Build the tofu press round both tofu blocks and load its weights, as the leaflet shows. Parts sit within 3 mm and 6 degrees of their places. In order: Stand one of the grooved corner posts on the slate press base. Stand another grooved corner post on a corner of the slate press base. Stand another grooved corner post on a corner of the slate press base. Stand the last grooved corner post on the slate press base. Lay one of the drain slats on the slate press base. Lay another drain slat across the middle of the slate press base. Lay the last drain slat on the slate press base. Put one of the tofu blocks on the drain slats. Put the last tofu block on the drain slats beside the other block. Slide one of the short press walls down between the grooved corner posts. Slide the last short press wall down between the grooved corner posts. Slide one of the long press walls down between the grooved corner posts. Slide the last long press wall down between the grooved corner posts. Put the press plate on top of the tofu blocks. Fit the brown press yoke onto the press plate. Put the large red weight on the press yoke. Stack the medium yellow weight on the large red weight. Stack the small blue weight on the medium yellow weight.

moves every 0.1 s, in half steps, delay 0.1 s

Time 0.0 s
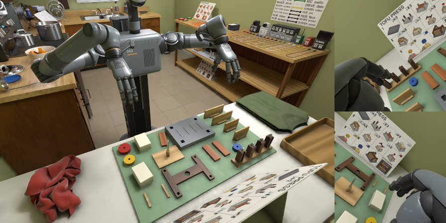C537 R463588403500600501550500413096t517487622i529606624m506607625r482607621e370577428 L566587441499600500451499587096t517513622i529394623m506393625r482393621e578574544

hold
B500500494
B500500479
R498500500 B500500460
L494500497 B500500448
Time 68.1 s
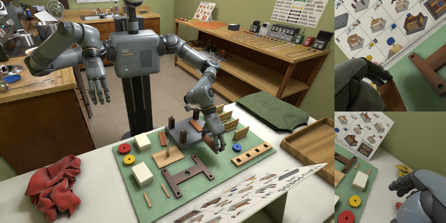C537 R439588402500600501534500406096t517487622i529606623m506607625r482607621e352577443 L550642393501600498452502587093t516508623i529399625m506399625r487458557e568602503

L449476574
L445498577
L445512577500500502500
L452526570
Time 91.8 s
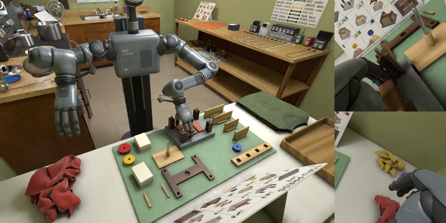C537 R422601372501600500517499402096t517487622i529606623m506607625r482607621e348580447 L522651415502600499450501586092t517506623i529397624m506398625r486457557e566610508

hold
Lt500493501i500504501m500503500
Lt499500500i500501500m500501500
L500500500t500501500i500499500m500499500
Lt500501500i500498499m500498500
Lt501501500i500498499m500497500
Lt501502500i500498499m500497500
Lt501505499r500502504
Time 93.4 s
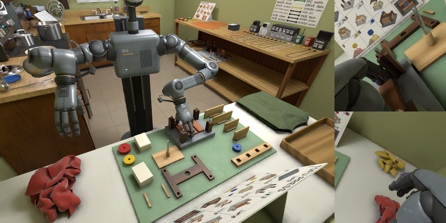C537 R422601372501600500517500402096t517487622i529606623m506607625r482607621e348580447 L522651416502600500450501586096t517513622i529393623m506393625r487460566e566610508

hold
hold
hold
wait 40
R486496499500504500500 L500482500
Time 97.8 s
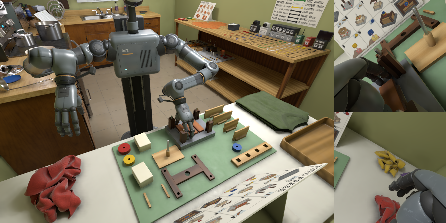C537 R422601372501600500517500402096t517487622i529606623m506607625r482607621e348580447 L522651416502600500450501586096t517513622i529394623m506393625r487460567e566610508

R468494499500508500500e489496513 L500462500
R446490497500512500500 L498444500
R430490496500516500500 L496428500
R424492495500516500500 L492414499e504468476
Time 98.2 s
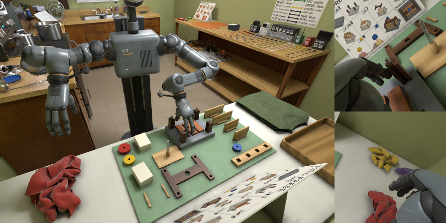C537 R411599371501600500509500400096t517487622i529606623m506607625r482607621e344578452 L521640415501600499450501586096t517513622i529394623m506393625r487460567e567607506

R428498496500516500500 L486402497e501462466
R448506495500512500500 L477400492
R470514497502506500500 L467404489
L457410484e477462438
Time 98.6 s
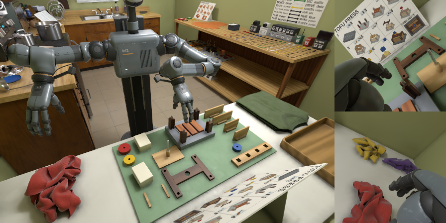C537 R400600371501600500500500400096t517487622i529606623m506607625r482607621e340574458 L517621414502600499450501586096t517513622i529394623m506393625r487460567e567601500

R496504498 L444418479502502502500e480434436
R500500500 L428430475e476416436
L418448473e466414437
L410478470e455424440
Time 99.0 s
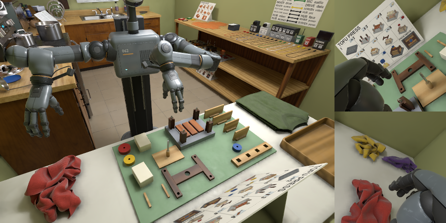C537 R399601370501600500500500400096t517487622i529606623m506607625r482607621e340573458 L502603409501600500450500587096t517513622i529394623m506393625r487460567e559583483

Re500506500 L408506470500502502500e449456445
L414534470e444498451
L422556473e444520457
L436572478e455526470
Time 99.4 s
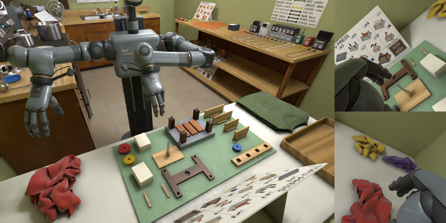C537 R399601370501600500500500400096t517487622i529606623m506607625r482607621e340574458 L484608403501600501451500587096t517513622i529394623m506393625r487460567e550578474

L449586483500502502500e466534481
L463594489
L471598491
L480596494
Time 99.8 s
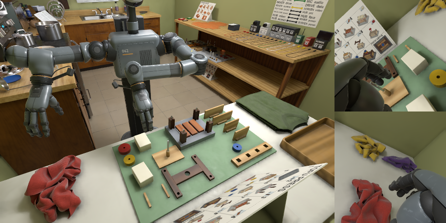C537 R399601370501600500500500400096t517487622i529606623m506607625r482607621e340574458 L473630400500600501452499587096t517513622i529394623m506393625r487460567e540588468

L490588495498500502500
L496568498e497526506
L498544502
L500520502
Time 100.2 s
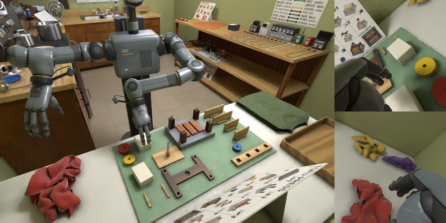C537 R399601370501600500500500400096t517487622i529606623m506607625r482607621e340574458 L472644399500600501452499587096t517513622i529394623m506393625r487460567e538594469

hold
hold
hold
R500500500
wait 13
L500502500t500496502i500501501
L502516500t500491502i499511502m500506500
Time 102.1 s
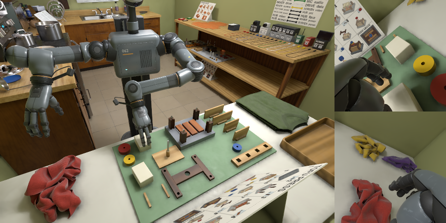C537 R399601370501600500500500400096t517487622i529606623m506607625r482607621e340574458 L471645399499600500452499587096t517512622i529394623m506393625r487460567e538594469

L502532500t500486502i498516502m500512500
L500536500t500488501m500512500
L500534500i500503499m500511500
L500528502t500504501i500497500m500505500
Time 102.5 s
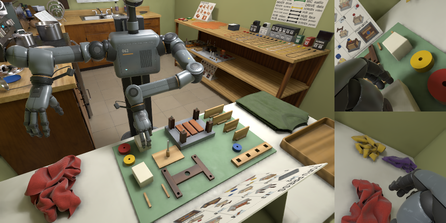C537 R399601370501600500500500400096t517487622i529606623m506607625r482607621e340574458 L472651399499600500451500587081t517503623i528406625m506404625r487460567e538597469

L500522502t500504500i500502500m500501500
L500514500t500501500i500505501m500502500r500500499
Lt500492502i499507501m500504500r500500497
Lt500489502i500505501
